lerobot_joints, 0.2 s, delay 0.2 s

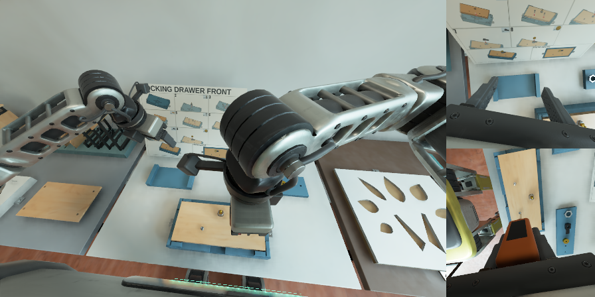R joints 88 14 -83 135 -87 96 27, 217 -19 234, 1 0 -100, 100 7 1, 42. L joints 43 57 -40 124 -118 93 35, 426 234 196, 33 -10 -94, -29 -96 0, 80. Torso joints 465. Base. Camera 117 7 535, 65 6 -76, 9 -100 0
{"right_j1.pos": 88.0, "right_j2.pos": 14.2, "right_j3.pos": -82.8, "right_j4.pos": 134.6, "right_j5.pos": -87.0, "right_j6.pos": 96.5, "right_j7.pos": 26.6, "right_grip.pos": 38, "left_j1.pos": 43.2, "left_j2.pos": 56.8, "left_j3.pos": -40.3, "left_j4.pos": 124.0, "left_j5.pos": -117.9, "left_j6.pos": 92.8, "left_j7.pos": 34.6, "left_grip.pos": 72, "t1.pos": 465.3, "forward.pos": 0.0, "left.pos": 0.0, "turn_left.pos": 0.0}

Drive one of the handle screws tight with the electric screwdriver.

{"right_j1.pos": 86.6, "right_j2.pos": 13.9, "right_j3.pos": -85.0, "right_j4.pos": 135.0, "right_j5.pos": -89.7, "right_j6.pos": 95.6, "right_j7.pos": 27.1, "right_grip.pos": 29, "left_j1.pos": 43.2, "left_j2.pos": 56.8, "left_j3.pos": -40.3, "left_j4.pos": 124.0, "left_j5.pos": -117.9, "left_j6.pos": 92.8, "left_j7.pos": 34.6, "left_grip.pos": 72, "t1.pos": 465.4, "forward.pos": 0.0, "left.pos": 0.0, "turn_left.pos": 0.0}
